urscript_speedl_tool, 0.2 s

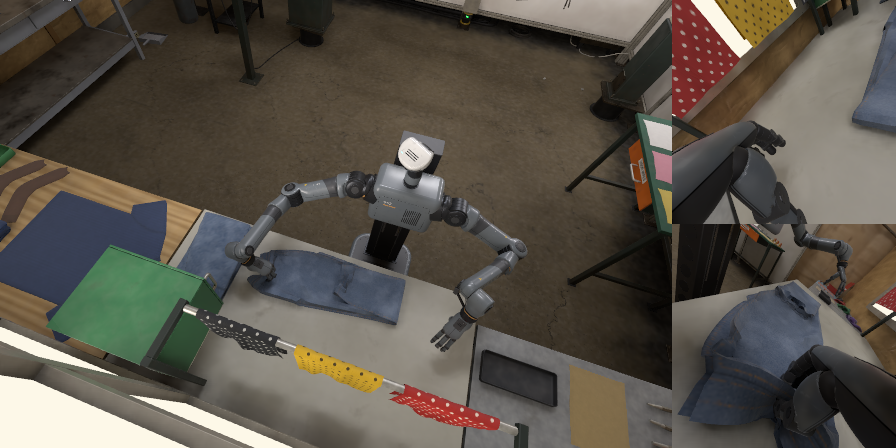R -248 1450 598, 1 100 0, 95 -1 -31, 7, tips 17 39 121, 25 61 124, 6 63 123, -14 59 122. L 501 1350 316, -1 100 2, 69 -1 73, 96, tips 17 13 122, 29 -106 123, 6 -107 125, -18 -108 121. Base. Camera 2290, 4 86 51, 100 -5 0

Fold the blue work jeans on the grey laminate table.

speedl(in_tool([0.000, 0.000, 0.000, 0.00, 0.00, 0.00]), a=5) # right
rq_move(255) # right
set_thumb([0.000, 0.000, 0.000]) # right
set_index([0.000, -0.006, -0.003]) # right
set_middle([0.000, 0.000, 0.000]) # right
set_ring([0.000, 0.000, 0.000]) # right
speedl(in_tool([0.000, 0.000, 0.000, 0.00, 0.00, 0.00]), a=5) # left
rq_move(0) # left
set_thumb([0.000, 0.000, 0.000]) # left
set_index([0.000, 0.000, 0.000]) # left
set_middle([0.000, 0.000, 0.000]) # left
set_ring([0.000, 0.000, 0.000]) # left
set_base([0.000, 0.000, 0.00])
